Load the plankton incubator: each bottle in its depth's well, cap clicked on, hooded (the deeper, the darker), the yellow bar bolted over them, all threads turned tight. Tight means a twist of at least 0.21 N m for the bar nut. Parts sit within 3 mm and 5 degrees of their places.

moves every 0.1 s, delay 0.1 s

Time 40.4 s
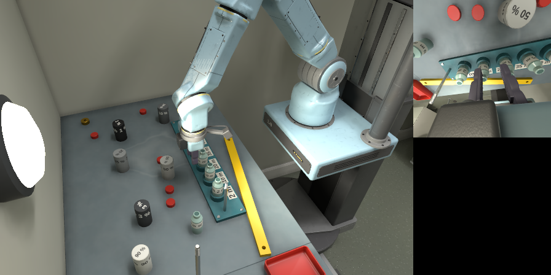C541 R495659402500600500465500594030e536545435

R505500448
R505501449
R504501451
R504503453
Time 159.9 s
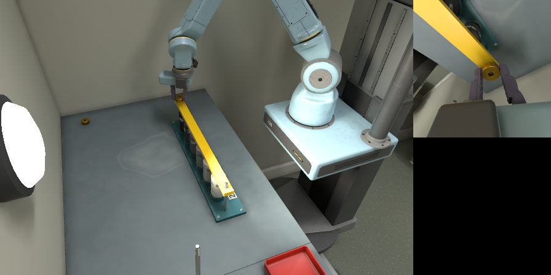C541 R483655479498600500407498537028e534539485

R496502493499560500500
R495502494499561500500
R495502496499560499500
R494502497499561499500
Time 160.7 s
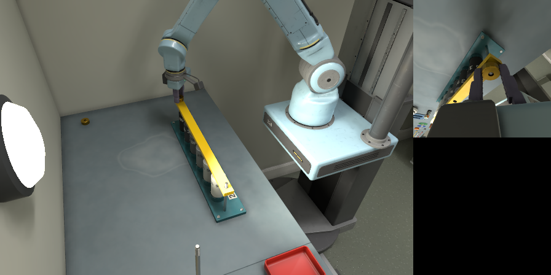C541 R478655478500600502556498583028e530541465

R498502504499561500500
R499502505499562500500
R501502505499561500500
R503502505499560501500
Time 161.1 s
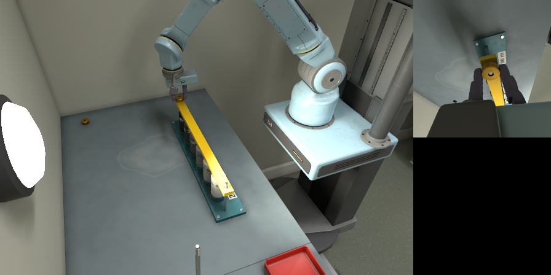C541 R476655480502600502600498508028e528544457

R504502505499561501500
R506502504499561500500
R507502503499560500500
R509502502499561500500
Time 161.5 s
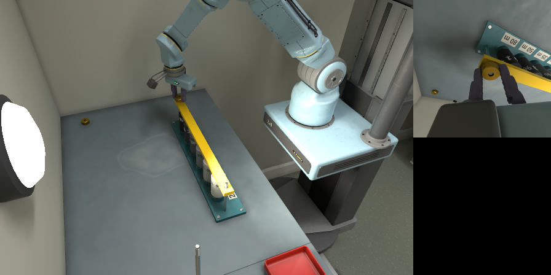C541 R478655483501600500568499427028e526548448

R509502500499560500500
R510502498499561500500
R509502496499558500500
R507502496499538500500
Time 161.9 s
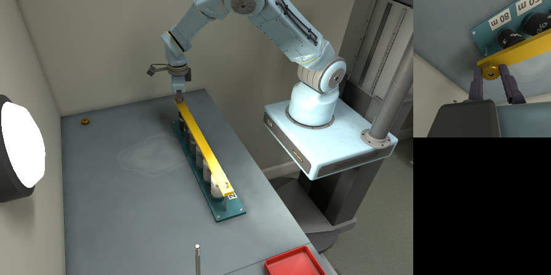C541 R481655484500600500486500401028e525554436

hold
hold
hold
R502502497499500499515
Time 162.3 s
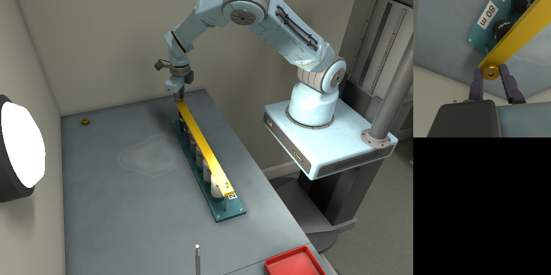C541 R481655484499600500464500407028e525555434

hold
hold
hold
R499501499499494500500
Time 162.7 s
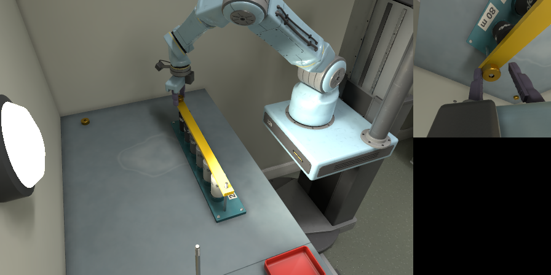C541 R482655484500600500464500407043e525555434

R497499503499481500500
R494499506499466500500
R492499506500454500500
R491500502500447500500
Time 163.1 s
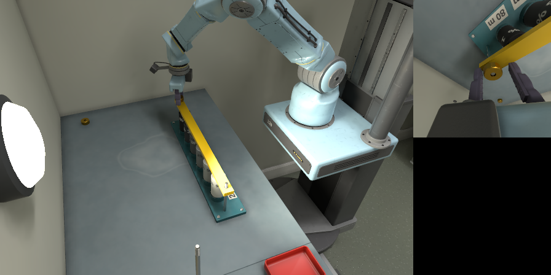C541 R480655486501600499509499400043e525552442

R490499497500444500500
R491499495500444500500
R493500493500444500500
R494500492500444501500
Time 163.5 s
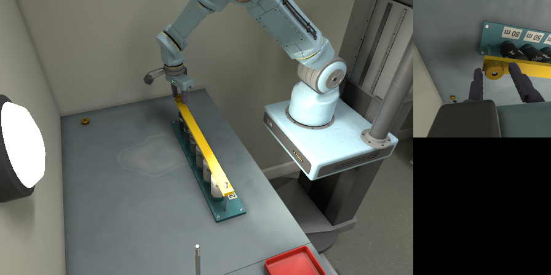C541 R476655484501600500580499441043e526547451

R496500491500444501500
R498500490501444500500
R500500490501444500500
R502500490500444500500
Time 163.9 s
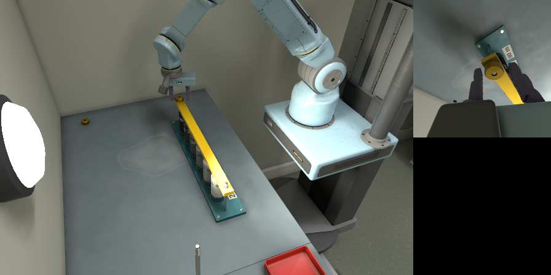C541 R475655479501600501598499521043e527544459

R504500491500444500500
R506500491501444500500
R508500493501444500500
R509500495500443500500
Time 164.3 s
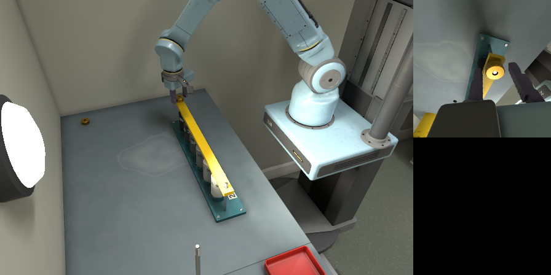C541 R478655476500600501549499587043e530541466

R510500497500445499500
R511500499501444500500
R510500501500444500500
R510500504500444500500
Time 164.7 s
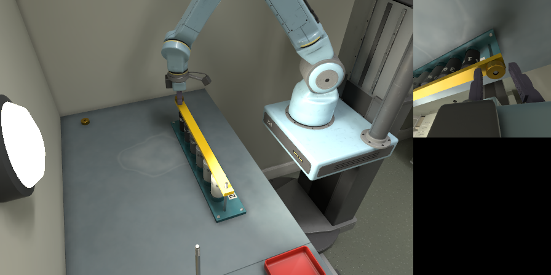C541 R482655475499600501468499595043e533539475

R509501506501444499500
R508500507501444500500
R506500508500444500500
R504500510500444499500
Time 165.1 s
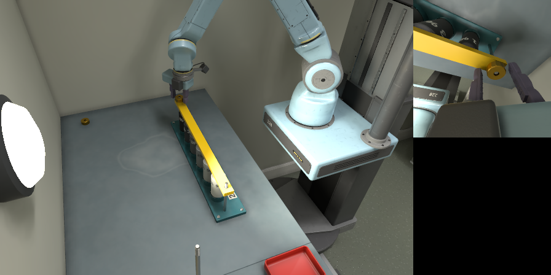C541 R485655478499600500408499539043e535538485

R501501510500444499500e502505529
R499501510500443500500e502506530
R498500511500443500500
R496500509501445500500
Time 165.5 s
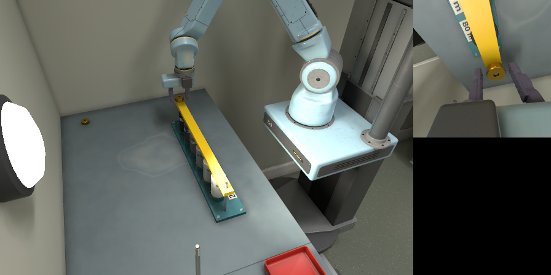C541 R485655482500600500410500456043e536540497

R494501507501446499500
R493500506500447499500
R491500504500446499500
R491500501500450500500
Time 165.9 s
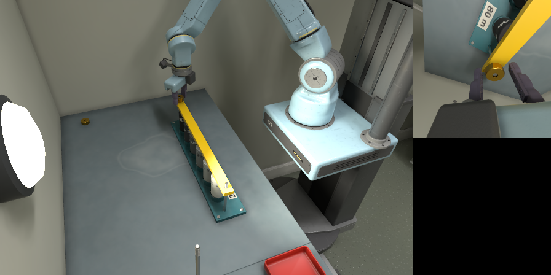C541 R482655485500600500469500405043e535545506

R493501497500464500500
R496500496500478500500
R499500498500490500500
hold
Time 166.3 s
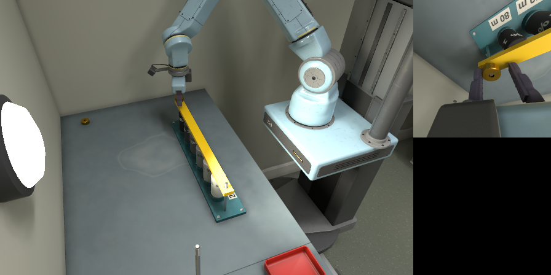C541 R480655484500600500507500400043e534547509

hold
R500500499500501500478
hold
hold
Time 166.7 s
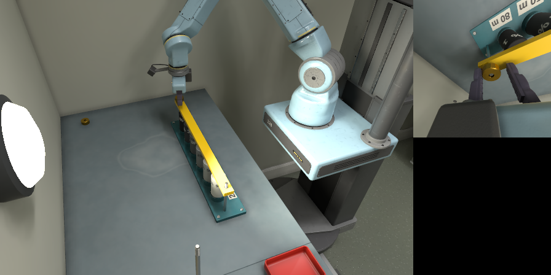C541 R480655484500600500507500400029e534547509

hold
hold
hold
R501500499500507500490
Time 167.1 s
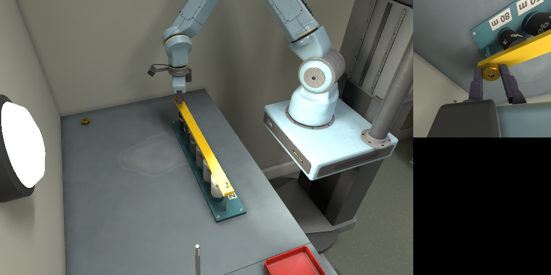C541 R480655484500600500507500400028e534547509

R504500499500527500500
R506501498500545500500
R506501497500554500500
R506501496499555500500
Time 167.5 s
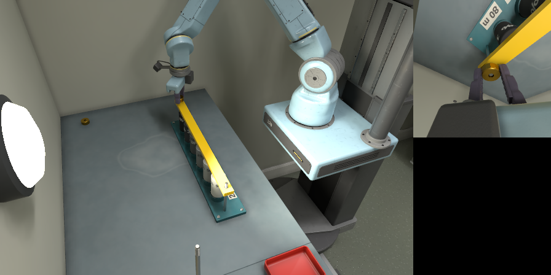C541 R482655483500600500452500412028e534544503

R505501494499556501500
R504501493500557501500
R502500493500558500500
R501500492499559500500
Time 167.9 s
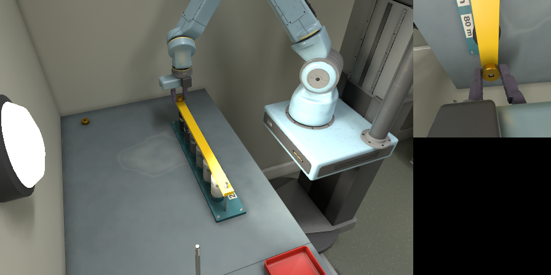C541 R484655481500600501403500477028e534541493

R499500492499560501500
R498500492499559501500
R496500493500560500500
R494500494500561500500
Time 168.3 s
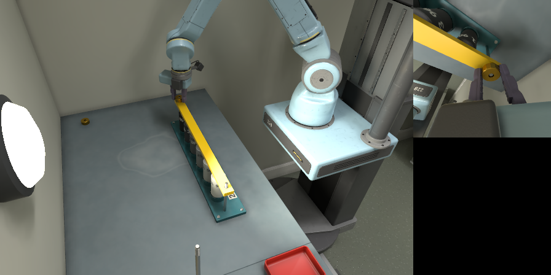C541 R483655478500600500422500562028e533539483

R493500496500559500500
R493500497499559500500
R492500499499560501500
R492500501500560501500
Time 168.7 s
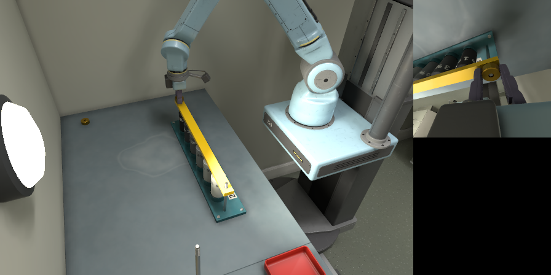C541 R480655477500600500499500600028e531540474

R493500502499560500500
R493500504499560500500
R495500505499560500500
R496500506499559500500
